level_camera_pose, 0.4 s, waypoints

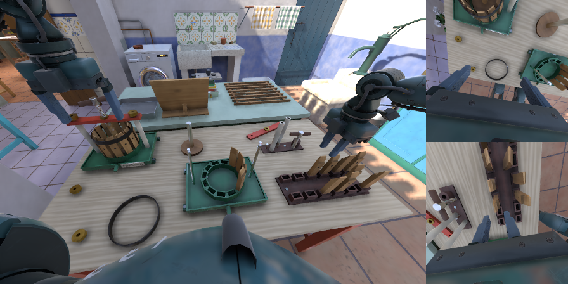R 381 334 327, 0 100 -1, 16 -1 -99, 31. L -293 189 295, -1 100 -2, 99 1 14, 110. Base. Head 7 43. Camera 509, 0 68 73, 100 0 0
R595583332500600499516499401031 L427547324499600498599501514110 B500500500 E500500

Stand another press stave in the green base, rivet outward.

R597586333500600499514499401031
